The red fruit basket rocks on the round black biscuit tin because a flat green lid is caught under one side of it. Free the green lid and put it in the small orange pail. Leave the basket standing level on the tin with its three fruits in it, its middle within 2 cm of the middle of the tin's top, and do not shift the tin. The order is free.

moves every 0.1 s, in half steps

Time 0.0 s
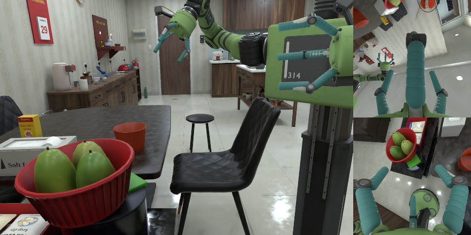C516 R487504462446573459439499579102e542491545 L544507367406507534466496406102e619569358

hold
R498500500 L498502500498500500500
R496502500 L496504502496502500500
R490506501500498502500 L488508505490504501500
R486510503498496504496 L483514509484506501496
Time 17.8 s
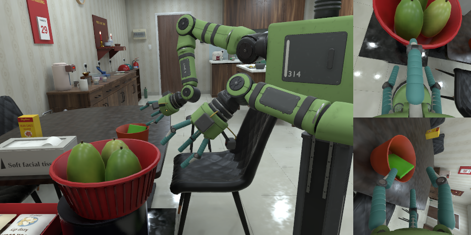C516 R465568514418546534447416487079e513476522 L498564397429570504459453578079e589537345

R523430490500502500504 L559458458e543490453
R512452495500502500500 L542472471500500500503
R504472500 L527482480
R498488500 L513492491
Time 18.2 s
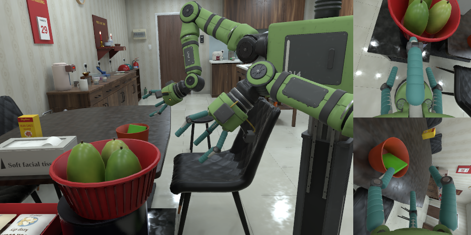C516 R467561513418546534447416487081e515470521 L505559392428570504459453578082e593536341

L506496496
hold
R500500500
hold
hold
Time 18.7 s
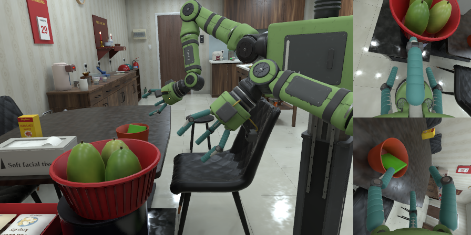C516 R467560513418546534447416487081e516469520 L506558392429570504459453578082e594536340

L494504504500500498497
L487506511
L475510520500500498494
L464514528500500496486
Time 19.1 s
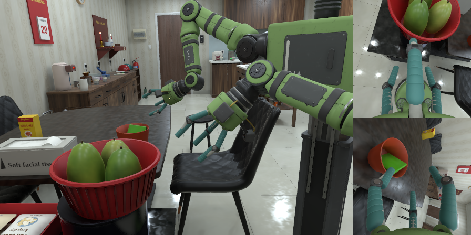C516 R467560513418546534447416487081e516469520 L504559393429571504458454578074e592536342

L449520542500500494500
L437526550502500494497
L429538549502500494500
L428550537
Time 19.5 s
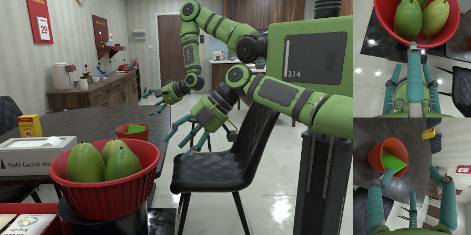C516 R467560513418546534447416487081e516469520 L495564401432573504456455578062e583535351

L437554522
L449552509
L458544503
L464538502
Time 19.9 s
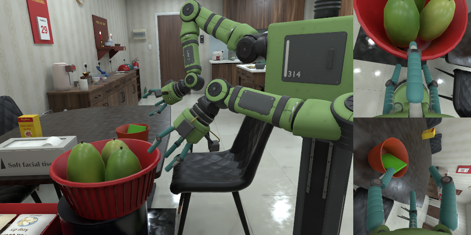C516 R467560513418546534447416487081e516469520 L485572404433574504456455578062e578537358

L472530502
L480522501
L490512501
hold
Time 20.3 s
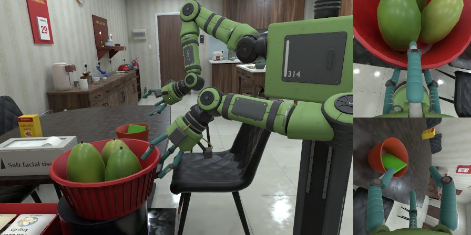C516 R467560513418546534447416487081e516469520 L481577404433574504456455578062e577537361

hold
L500500498500500500476
hold
hold
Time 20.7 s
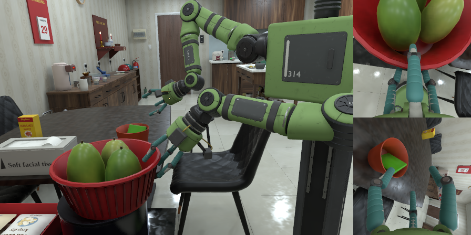C516 R467560513418546534447416487081e516469520 L481577404432574504456455578041e577537361

hold
L500500500500500500461
hold
hold
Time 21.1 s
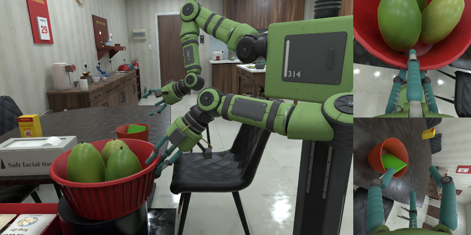C516 R467560513418546534447416487081e516469520 L480577404433574504456456578028e576537362

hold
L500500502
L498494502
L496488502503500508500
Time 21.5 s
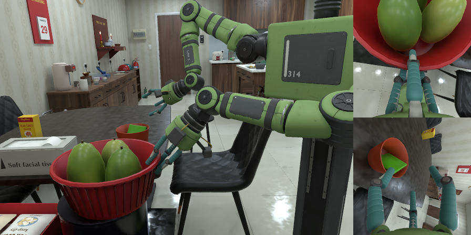C516 R467560513418546534447416487081e516469520 L481577404435576503455457578026e576536362

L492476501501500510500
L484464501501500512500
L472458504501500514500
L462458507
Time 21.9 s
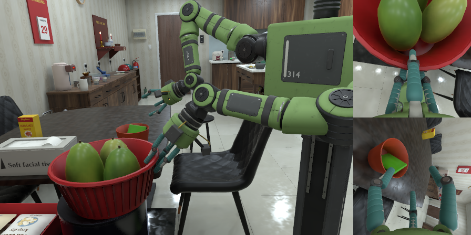C516 R467560512418546534447416487081e516469520 L479575403437577503453458578026e574534363

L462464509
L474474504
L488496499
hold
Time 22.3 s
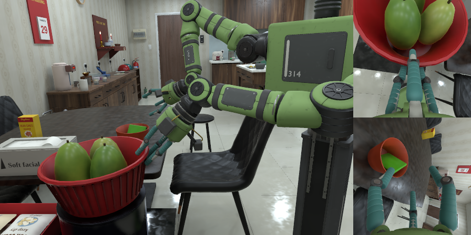C516 R467560513418546534447416487081e516469520 L474570405431572503457455578028e572533365

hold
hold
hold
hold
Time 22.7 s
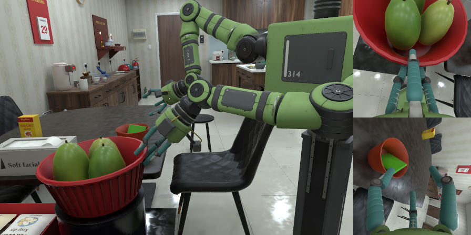C516 R467560513418546534447416487081e516469520 L473570405430572503457455578028e572533365

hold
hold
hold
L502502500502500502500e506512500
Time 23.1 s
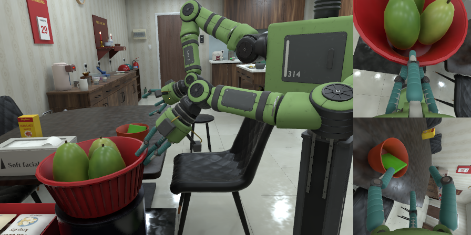C516 R467560513418546534447416487081e516469520 L473571405431572503457455579023e572533365

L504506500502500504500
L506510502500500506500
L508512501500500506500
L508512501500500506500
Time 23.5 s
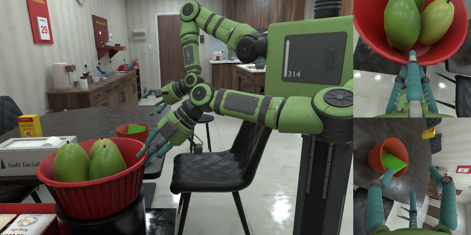C516 R467560513418546534447416487081e516469520 L474573405429570503459455579022e574536365

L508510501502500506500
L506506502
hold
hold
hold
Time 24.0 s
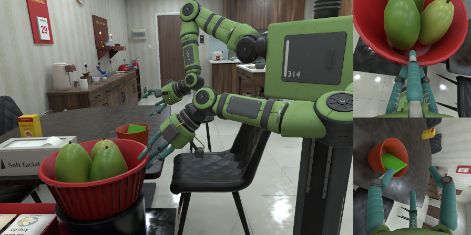C516 R467560513418546534447416487081e516469520 L475574405427569503460454579022e575537364

L502500500502498500533
hold
hold
L502502500502500500500
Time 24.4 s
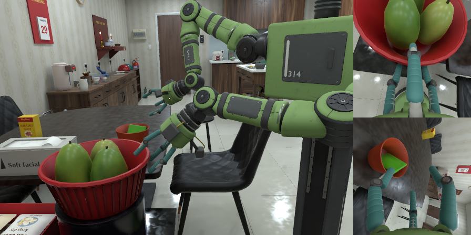C516 R467560513418546534447416487081e516469520 L475574405427569503459454579056e575537365

hold
hold
L504498500
L510492499
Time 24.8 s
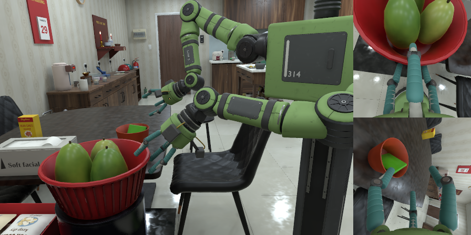C516 R467560513418546534447416487081e516469520 L475574405427569503459453579056e575537364

L520480499
L534466498
L548450497500500500509
L560434498
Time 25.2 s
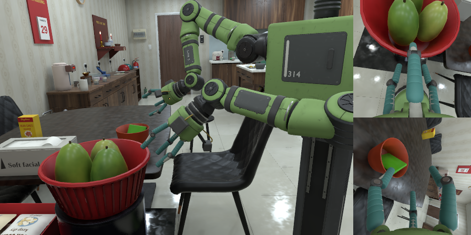C516 R467560513418546534447416487081e516469520 L481567405427568503460453579064e577536360

L560426496500500500519
L554428496
L540440497500500500507
L526458498
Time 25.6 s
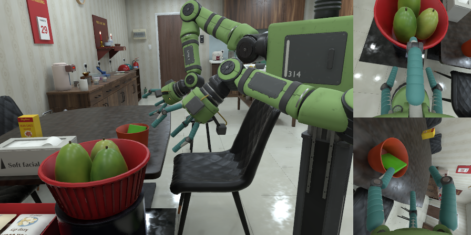C516 R467560513418546534447416487081e516469520 L490556404427568503460453579082e579533353

L514474499
hold
hold
hold
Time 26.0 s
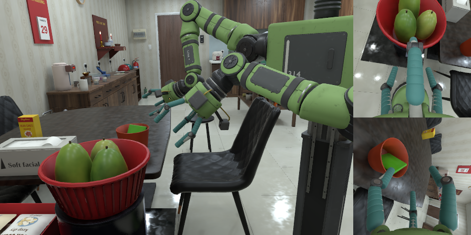C516 R467560513418546534447416487081e516469520 L491554404427568503460453579082e579531352

hold
hold
hold
hold
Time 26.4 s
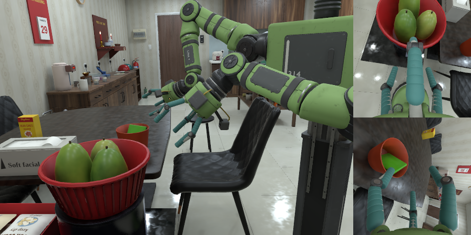C516 R467560513418546534447416487081e516469520 L491554404427568503460453579082e579531352

hold
hold
hold
hold
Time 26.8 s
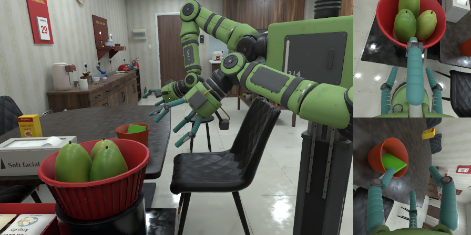C516 R467560513418546534447416487081e516469520 L491554404427568503460453579082e579531352

done
